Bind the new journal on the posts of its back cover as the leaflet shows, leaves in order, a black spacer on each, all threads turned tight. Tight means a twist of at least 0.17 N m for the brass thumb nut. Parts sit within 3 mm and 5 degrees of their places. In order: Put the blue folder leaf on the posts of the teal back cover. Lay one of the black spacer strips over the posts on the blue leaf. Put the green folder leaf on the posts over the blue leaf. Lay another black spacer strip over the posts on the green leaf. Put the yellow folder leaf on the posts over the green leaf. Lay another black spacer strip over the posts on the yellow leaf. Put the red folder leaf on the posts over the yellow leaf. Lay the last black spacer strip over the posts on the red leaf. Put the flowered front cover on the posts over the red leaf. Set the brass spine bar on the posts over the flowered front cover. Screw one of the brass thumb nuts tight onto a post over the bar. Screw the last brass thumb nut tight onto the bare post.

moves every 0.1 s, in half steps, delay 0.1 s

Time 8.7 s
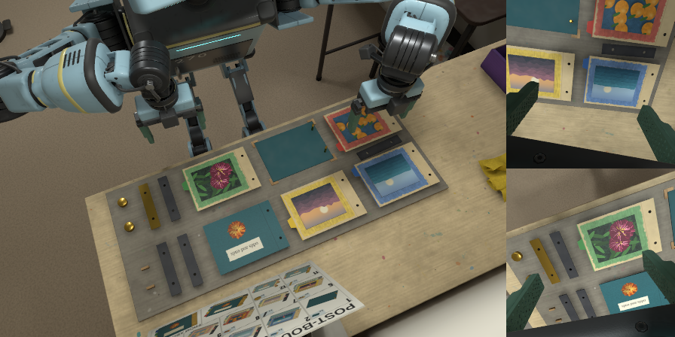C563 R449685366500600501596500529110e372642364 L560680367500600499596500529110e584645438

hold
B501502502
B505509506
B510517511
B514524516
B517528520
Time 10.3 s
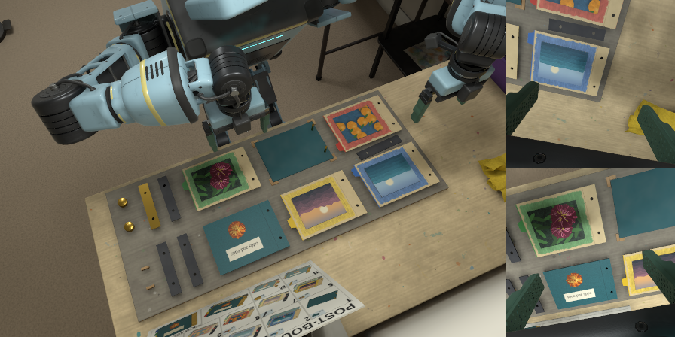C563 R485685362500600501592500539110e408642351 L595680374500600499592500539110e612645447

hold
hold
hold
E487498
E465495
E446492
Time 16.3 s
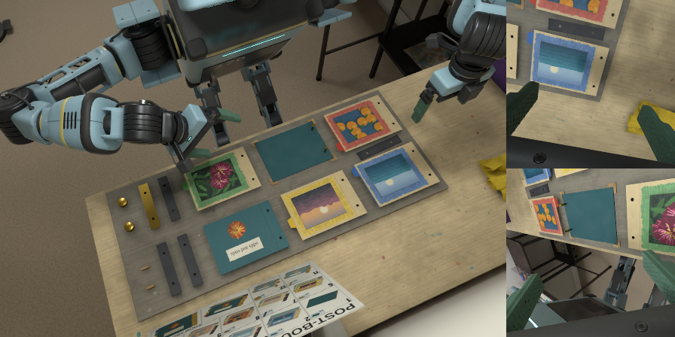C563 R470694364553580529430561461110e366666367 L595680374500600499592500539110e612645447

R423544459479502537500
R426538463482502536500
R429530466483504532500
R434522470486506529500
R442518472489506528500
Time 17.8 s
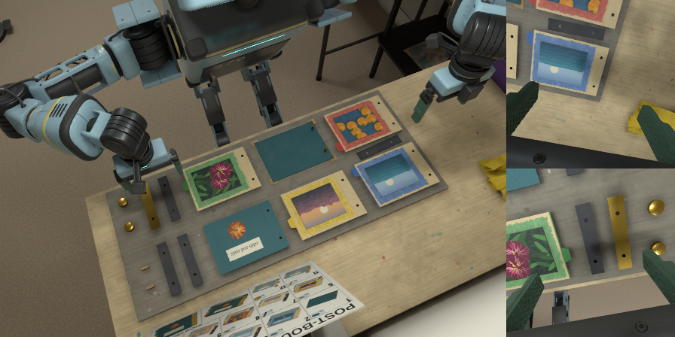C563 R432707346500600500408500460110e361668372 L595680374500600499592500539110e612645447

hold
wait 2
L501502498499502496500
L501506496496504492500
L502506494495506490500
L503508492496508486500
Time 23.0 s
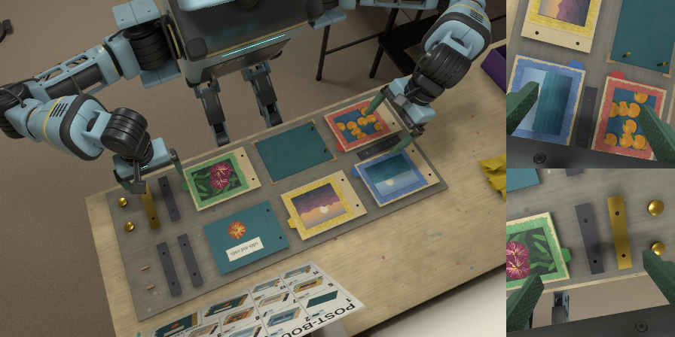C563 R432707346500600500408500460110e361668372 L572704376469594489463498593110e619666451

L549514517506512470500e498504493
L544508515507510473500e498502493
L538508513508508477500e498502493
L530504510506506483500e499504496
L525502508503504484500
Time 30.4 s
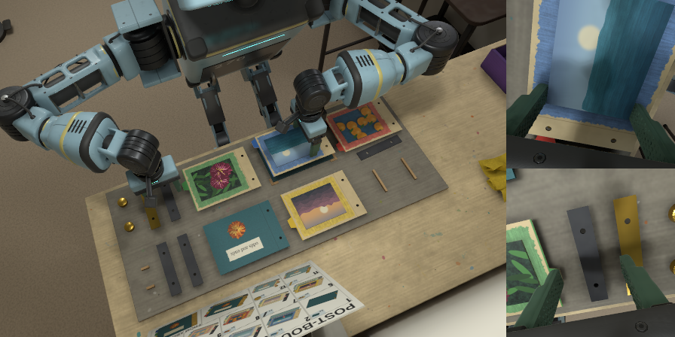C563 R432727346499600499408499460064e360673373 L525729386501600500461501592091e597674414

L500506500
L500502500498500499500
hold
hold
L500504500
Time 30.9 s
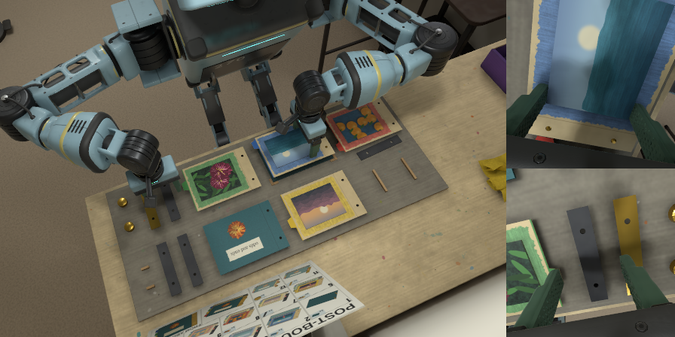C563 R432727346499600499408499460064e360673373 L525730386501600499461501592091e597675414

L500510500
L498510499501500503500
L498508499
L500520500
L500532500
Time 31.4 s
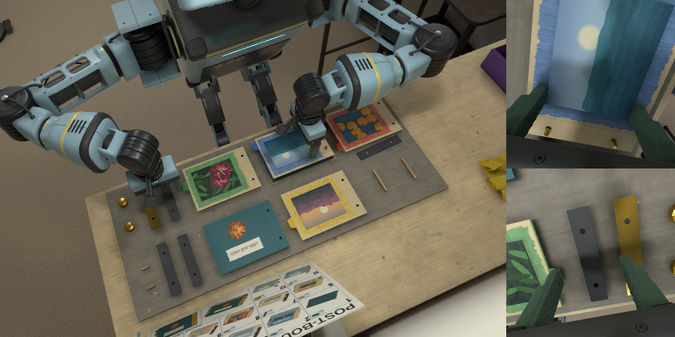C563 R432727346499600499408499460064e360673373 L525732386500600500461501592091e597677414

L500524500
hold
hold
L500502500500500500511
hold
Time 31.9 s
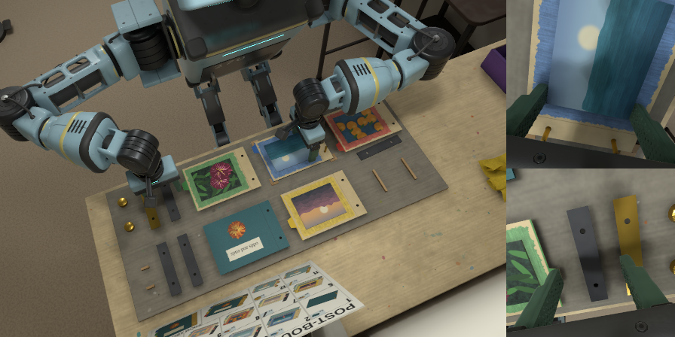C563 R432727346499600499408499460064e360673373 L525736386501600500461501592091e597679414

hold
hold
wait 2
R501512504502502501472 L500470500
R499524508 L505440497
R499530508 L526430485500498500500
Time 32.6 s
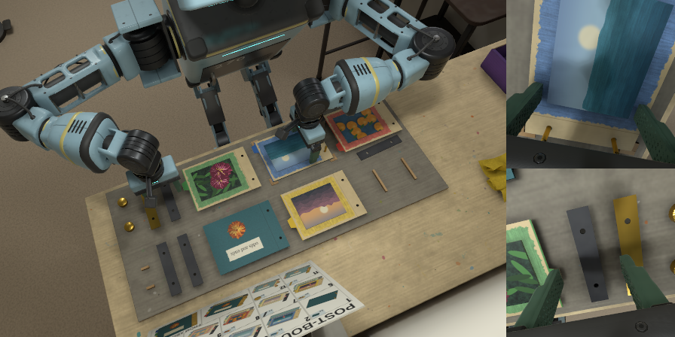C563 R433728347499600500408499461051e360673373 L525732386500600500461500592102e597675415

R499530508502500501500 L549440472e521460524
R501530504 L576460456500496500500
R499528502 L592480444501494498500
R500516500 L601488439501494498500
R500506500 L603488439500496500500
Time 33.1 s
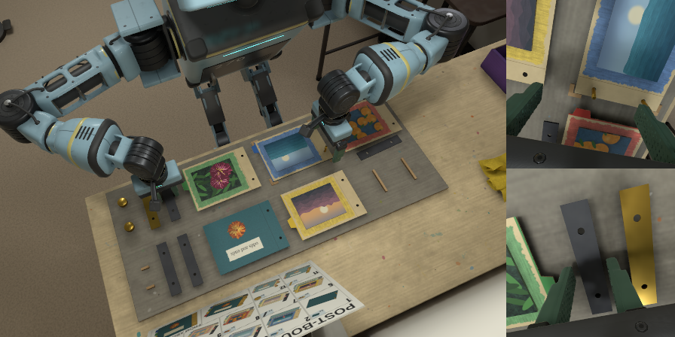C563 R432736348499600501408499460036e360675373 L543720375501600500458500591102e605670423

L600488441500496500500
L594490445498494499500
L573492457
L552494471
L527498484501498498500
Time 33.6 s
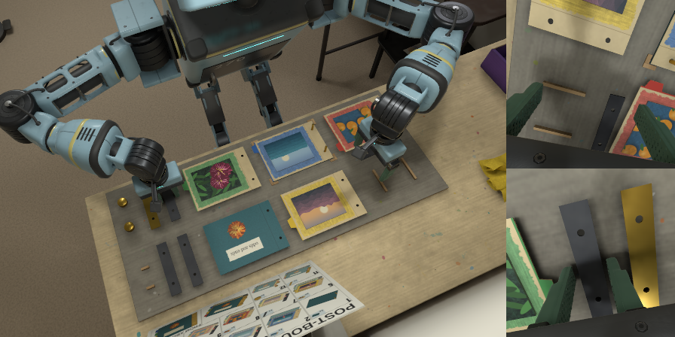C563 R432736348499600501408499461036e360675373 L567718361500600500454500589102e607671427

hold
hold
hold
hold
hold
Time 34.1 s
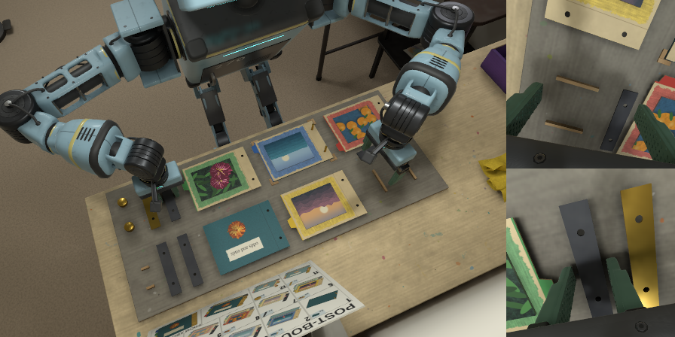C563 R432736348499600501408499461036e360675373 L569717360501600501454500589102e607671426

R500500500500500500464
hold
hold
hold
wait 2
R501468503
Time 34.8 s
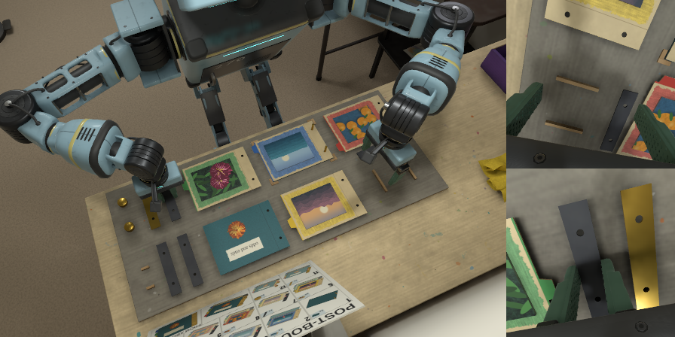C563 R432736348499600501408499461025e360675372 L569717360501600501454500589102e607671426

R511440506
R546448520
R582470534
R604488541e580476424
R611498546e598476421
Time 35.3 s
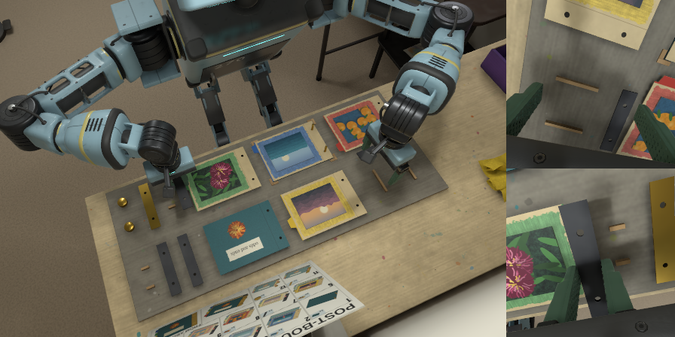C563 R447726354498600500408499461025e371671361 L569717360501600501454500589102e607670426

R613500546e608478429
R611500546e616482438 L500500500
R611500546e623486446
R611500548e628488458
R611500546e630490470
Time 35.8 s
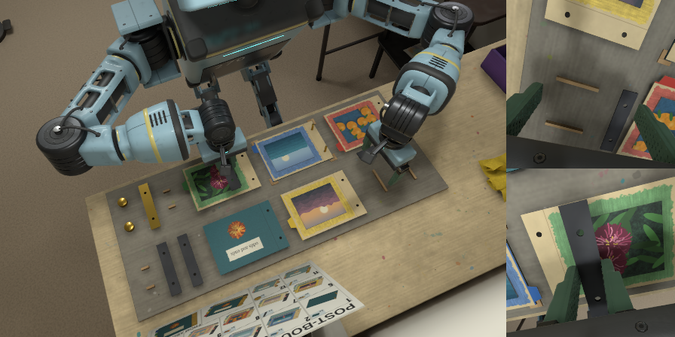C563 R478726367498600500408498461025e404666345 L569717360501600501454500589102e607670426

R611500546e632492483
R611500546e631494493
R613500546e627496505
R611500548
R611500548
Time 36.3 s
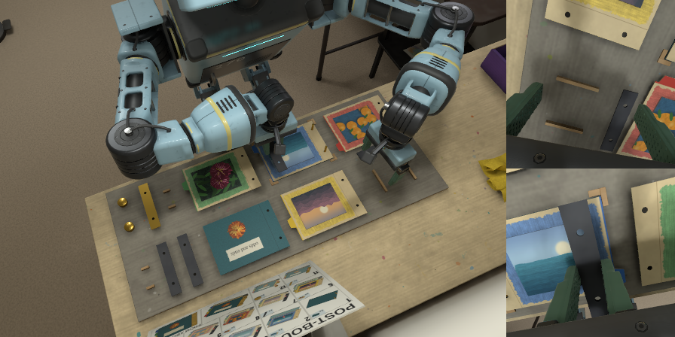C563 R508726380498600500408498461025e441664345 L569717360501600501454500589102e607671426

R606500544
R593502537
R563512525499500497500
R534522511
R514518503
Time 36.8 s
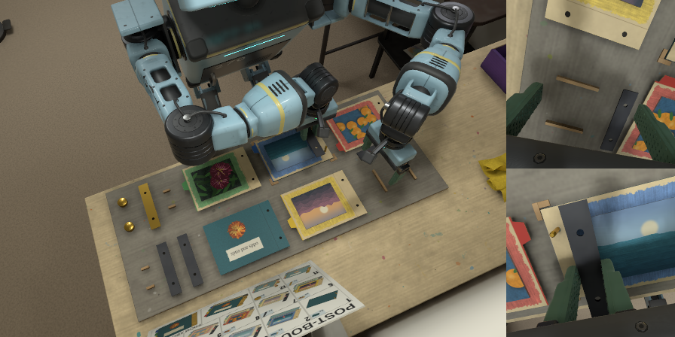C563 R529729389498600499408498461025e462667352 L569717360501600501454500589102e607671426

hold
hold
hold
hold
R521500507
R539502515
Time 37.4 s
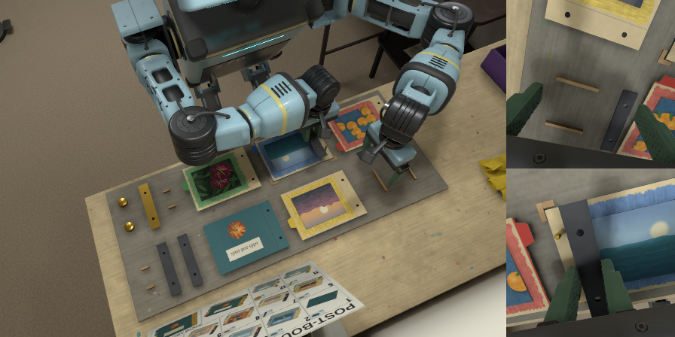C563 R531729390499600499408499461025e464667353 L569717360501600501454500589102e607671426

R532502513
hold
hold
hold
R499500502502500501500
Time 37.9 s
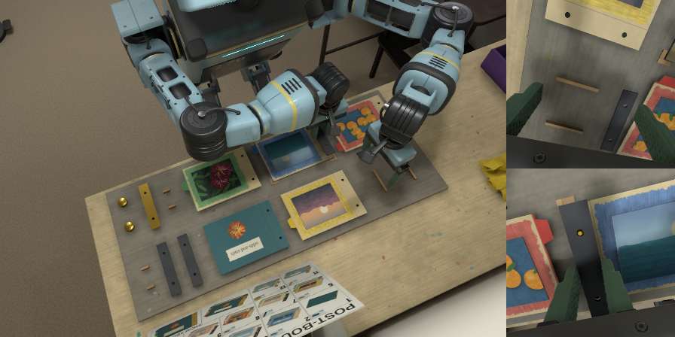C563 R535730391499600499408499461025e467668355 L569717360501600501454500589102e607671426

R501502503
R499506502
R499510502
hold
R500502500
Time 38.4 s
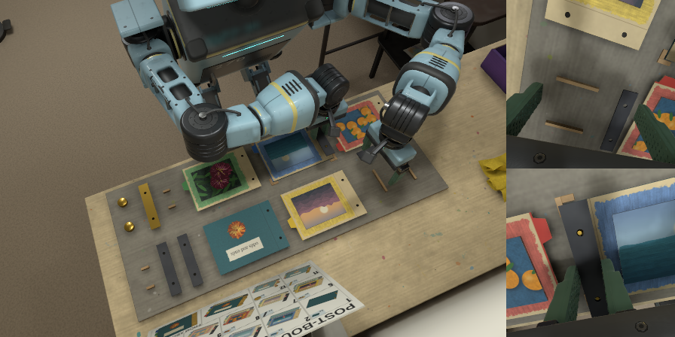C563 R535731392499600500408499461025e468669355 L569717360501600501454500589102e607671426

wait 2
R500506500503500499500
R500512500
R500510500501500498500
R502508501
R502522501
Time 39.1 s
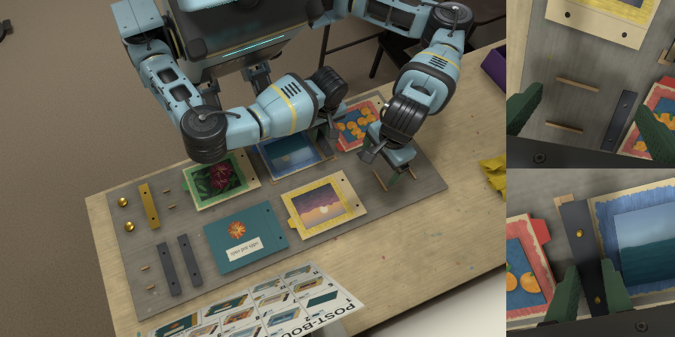C563 R535733392500600500408500461025e467670355 L569717360501600501454500589102e607671426

R500532500
R498522499
hold
R500502500
hold
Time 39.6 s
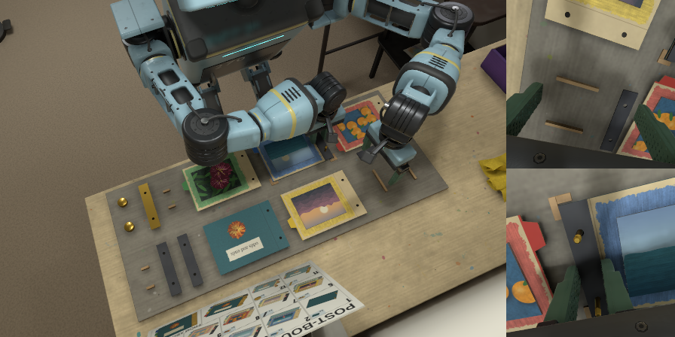C563 R535737392500600501408500461025e467672354 L569717360501600501454500589102e607671426

R500502500500500500511
hold
hold
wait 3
R500472500
R497444497500498500500
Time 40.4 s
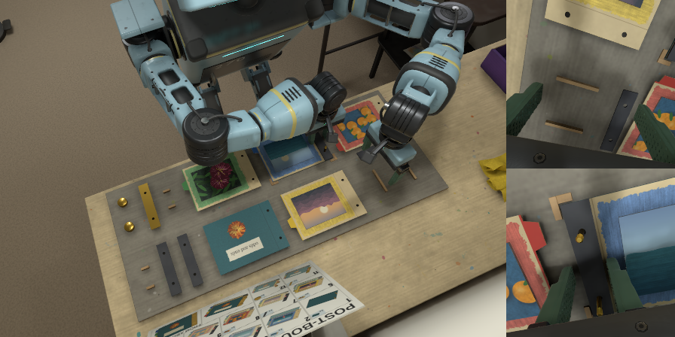C563 R535737392500600501408500461036e467671355 L569717360501600501454500589102e607671426

R477434488500482500500
R450444479500462500500e449468477
R423468466500440500500e423482466
R403492457500424500500e403498461
R394502452500416500500
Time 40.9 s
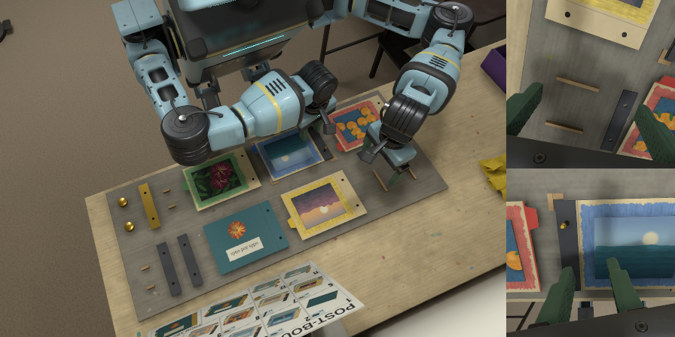C563 R522724386500600501427500432036e451665348 L569717360501600500454500589102e607670426

R393504454499414502500
R395504454499416502500
R396504452499416502500
R398504453498418499500
R403502457500422500500
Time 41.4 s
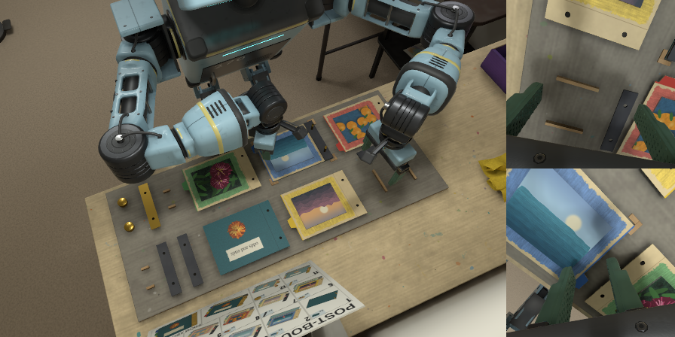C563 R494724373499600501498501400036e419669343 L569717360501600500454500589102e607670426

R422502468499438502500e410502512
R448502478499458502500
R475502487499478502500
hold
hold
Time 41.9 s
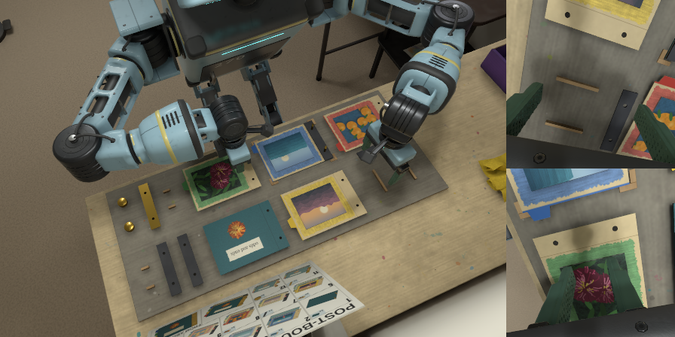C563 R478725366499600501539501408036e404670345 L569717360501600501454500589102e607670426

hold
R498506499500500500540
R494514498500500500540
R492518499500500500540
R492518499500500500540
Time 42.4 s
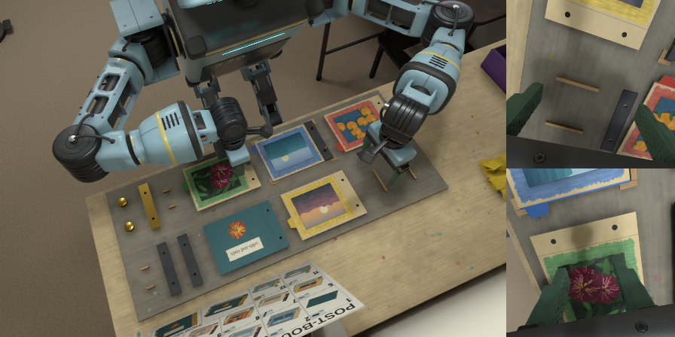C563 R478727366499600501539501408063e403672345 L569717360501600501454500589102e607670426

R492516499500500500531
R492516497
R492518497
R494520498
R496524499
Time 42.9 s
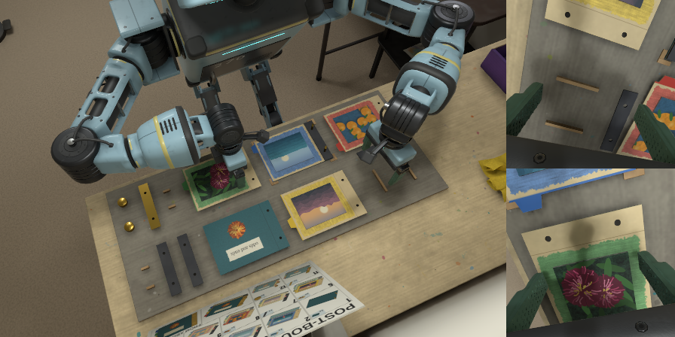C563 R476732365499600501539501408101e401674346 L569717360501600501454500589102e607670426

R496524499
R498516499
hold
hold
hold
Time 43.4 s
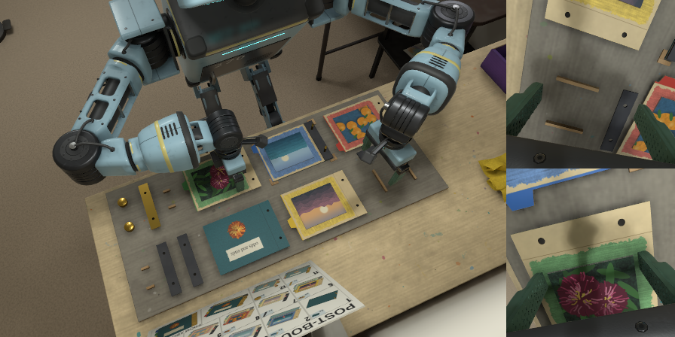C563 R475736365499600501539501408101e401676346 L569717360501600501454500589102e607670426

R500500500500500500460
R500500500500500500460
R500500500500500500460
R500500500500500500490
R500500500500500500490
R500500500500500500490
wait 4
R502468501
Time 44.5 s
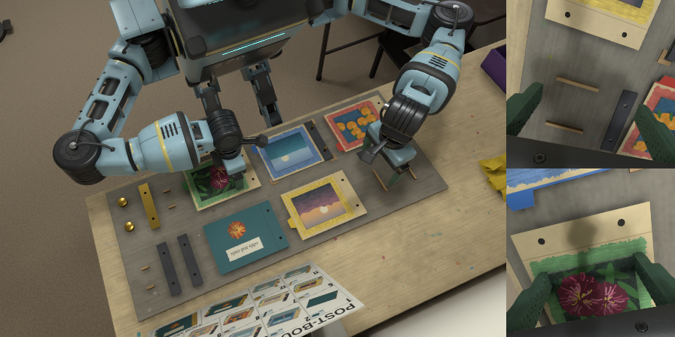C563 R475736365499600501539501408091e401676346 L569717360501600501454500589102e607670426

R513440504
R548446520e555462487
R587470536
R609488545
R615496547
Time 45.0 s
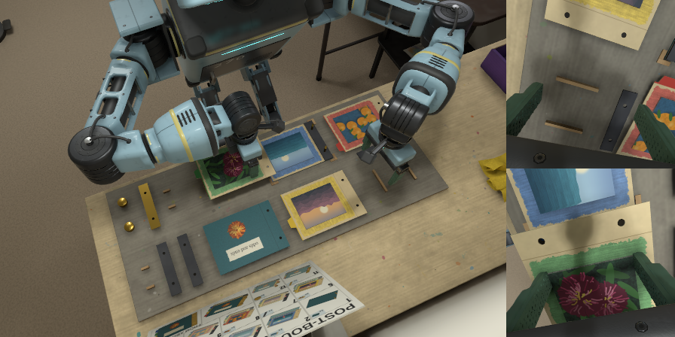C563 R491725372498600500539501408091e420670343 L569717360501600501454500589102e607670426

R615500547
R612500548e625498517
R609500547e616494526
R599502539
R569514527
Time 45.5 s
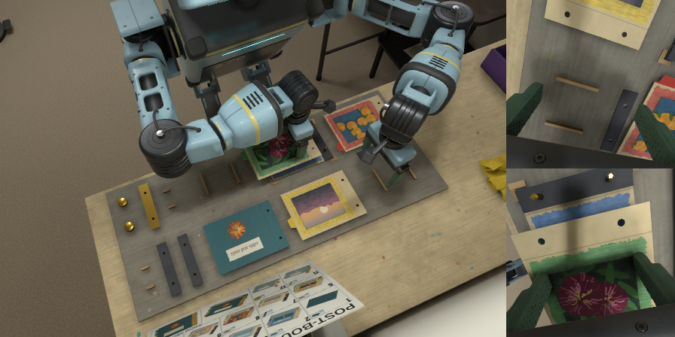C563 R521725385498600500539501408091e453669348 L569717360501600500454500589102e607670426

R535526514501502498500
R513518504
hold
hold
hold
R499502497
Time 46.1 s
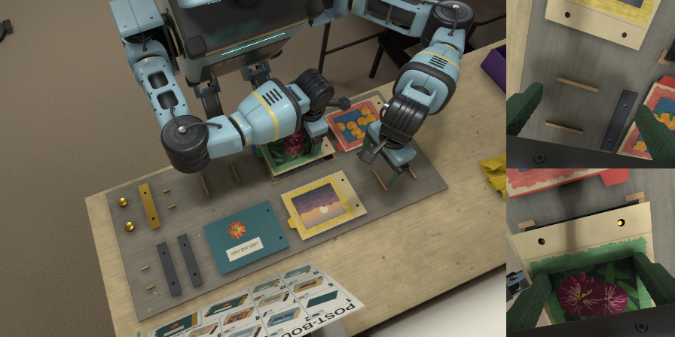C563 R526729387499600501538501408091e458671350 L569717360501600501454500589102e607670426

R498504499
R498506499
R498508499
hold
R500504500
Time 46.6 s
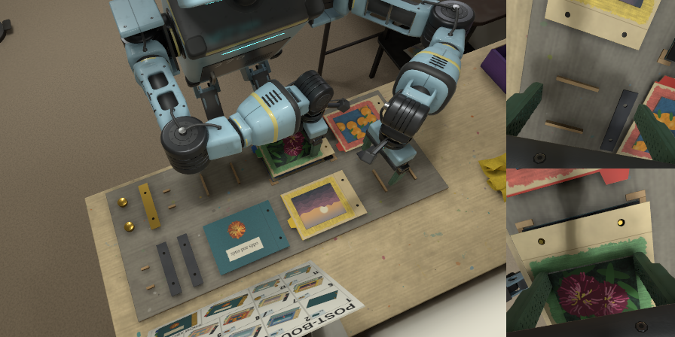C563 R525730387499600500538501408091e457672350 L569717360501600501454500589102e607670426

hold
hold
R499506502499498502500
R499512502
R499510502
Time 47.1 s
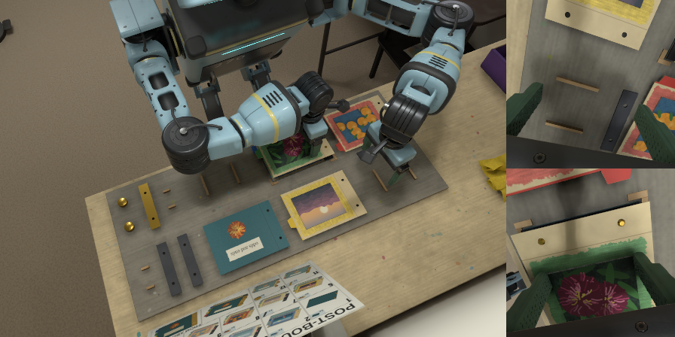C563 R525732387498600500539501408091e458673350 L569717360501600501454500589102e607670426

hold
R500502500
R500504500
hold
hold
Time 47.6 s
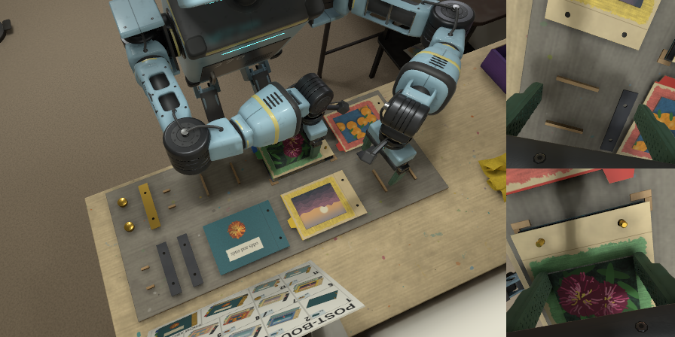C563 R525733387498600500539501408091e458674350 L569717360501600501454500589102e607670426

hold
R501512498501500498500
R501522498
R500518500
hold
hold
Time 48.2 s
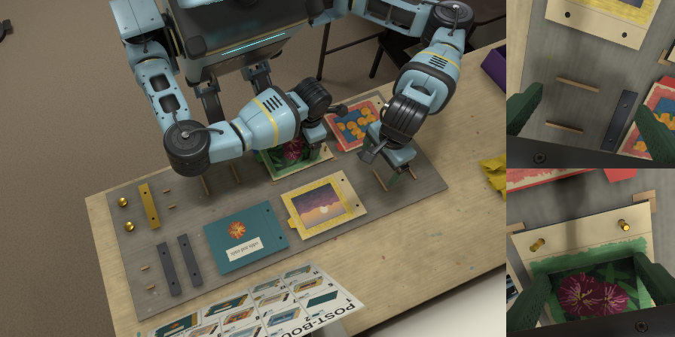C563 R525736387499600500539501408091e458675350 L569717360501600501454500589102e607670426

R500500500502500501511
hold
hold
hold
hold
